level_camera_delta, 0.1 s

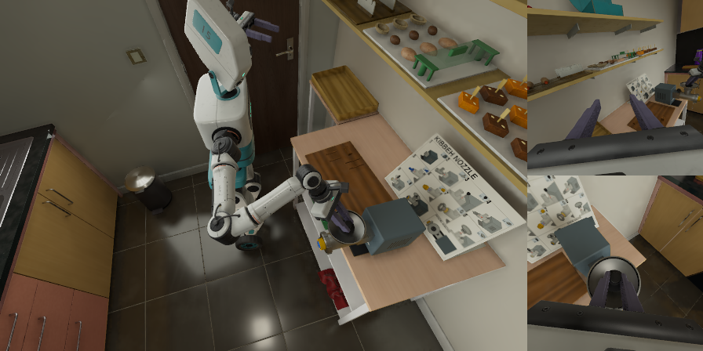R 207 828 350, 52 81 -25, -49 4 -87, 24. L -15 552 1138, 89 17 -42, -43 6 -90, 69. Base. Camera 1075, -8 82 57, 100 10 0

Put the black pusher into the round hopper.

R501513501500500500476 L500500500 B500500500
